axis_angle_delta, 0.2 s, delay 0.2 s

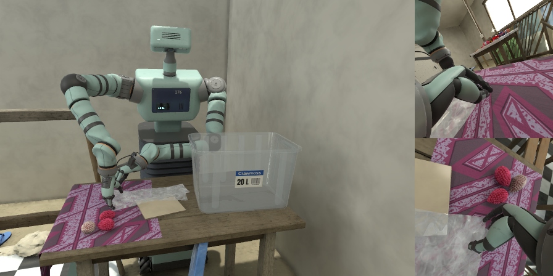R 539 -258 635, -55 29 -79, 67 -42 -62, 36, tips 13 6 104, 13 73 105, 5 37 62. L 401 -264 631, 10 -51 -85, -74 53 -41, 0, tips 11 -39 102, 20 -40 105, 2 -42 106. Camera 1529 -192 1109, -93 26 -24, 26 97 2

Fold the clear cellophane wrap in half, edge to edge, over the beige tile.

right position: 0.0 0.0 -0.2; rotation: -0.01 -0.94 -0.34 0.1; gripper: 3.7; thumb: 0.0 -0.1 0.0; index: 0.0 0.1 0.0; middle: 0.0 0.0 -0.1
left position: 0.5 0.0 0.0; thumb: 0.0 0.0 0.1; index: 0.0 0.0 0.1; middle: 0.1 0.1 0.0
